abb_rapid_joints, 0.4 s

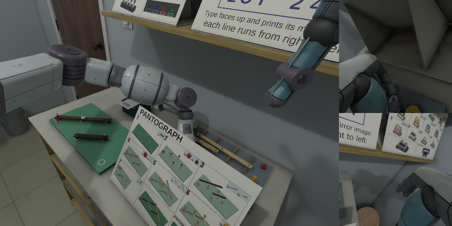R joints 149 38 -81 117 -92 115 -78, 590 -99 522, 0 -1 -100, 87 -50 0, 119, tips 21 -14 152, 30 130 154, 6 130 155. L joints 108 51 -99 84 125 -70 -92, 699 253 6, -1 -1 -100, 39 92 -1, 4, tips 24 -39 133, 27 -74 134, 9 -53 84. Torso joints 434. Base. Camera 334 -136 609, 48 66 -58, 83 -56 6
T_ROB_R: MoveAbsJ [148.9,38.2,-81.1,116.6,-91.5,115.1,-78.1], vmax, fine, tool0;
T_ROB_R: g_MoveTo 119.0;
T_ROB_R: Set_thumb [21.3,-13.6,151.9];
T_ROB_R: Set_index [29.9,129.6,153.6];
T_ROB_R: Set_middle [5.8,130.3,154.5];
T_ROB_L: MoveAbsJ [108.1,51.0,-98.9,84.0,125.4,-70.1,-91.7], vmax, fine, tool0;
T_ROB_L: g_MoveTo 3.8;
T_ROB_L: Set_thumb [23.9,-39.3,132.8];
T_ROB_L: Set_index [26.8,-73.6,134.4];
T_ROB_L: Set_middle [8.7,-53.4,84.0];
Set_torso [434.1];
Set_base [0.0,0.0,0.0];

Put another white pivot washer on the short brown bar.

T_ROB_R: MoveAbsJ [148.9,38.1,-81.1,116.6,-91.5,115.1,-77.9], vmax, fine, tool0;
T_ROB_R: Set_thumb [21.2,-13.5,151.9];
T_ROB_L: MoveAbsJ [109.4,53.8,-97.4,85.5,125.5,-73.0,-91.4], vmax, fine, tool0;
T_ROB_L: g_MoveTo 0.6;
T_ROB_L: Set_thumb [24.0,-42.1,131.7];
T_ROB_L: Set_index [26.8,-71.3,133.3];
T_ROB_L: Set_middle [8.7,-54.4,81.0];
Set_base [0.0,-0.1,0.0];
